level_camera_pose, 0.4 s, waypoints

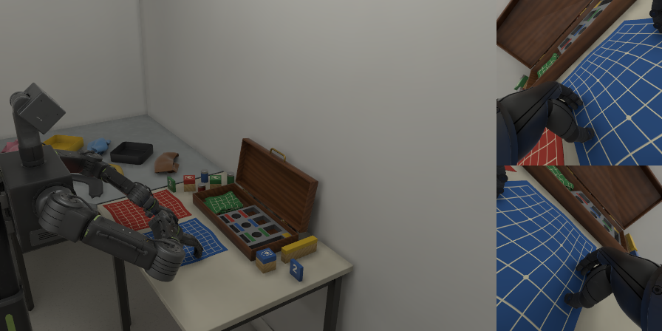R -204 1035 1425, 0 100 0, 86 0 52, 44, tips 12 11 104, 17 68 105, 4 68 105, -10 69 102, -23 70 92. L -308 1035 1598, 0 100 0, -86 0 -51, 44, tips 13 -11 104, 18 -67 105, 3 -68 105, -10 -68 102, -23 -70 92. Base. Camera 1048, 1 42 91, 100 -2 0
R449759606500600500586500552044t500500500i500500500m500500500r500500500l500500500 L423759649500600500414500449044t500500500i500500500m500500500r500500500l500500500 B500500500

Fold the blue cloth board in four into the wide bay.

R449759606501600500586499552021t501519497i500489499m500495499r500494500l500494500 L423759649501600501414501449031t501488499i500507500m500504500r500506500l500506500
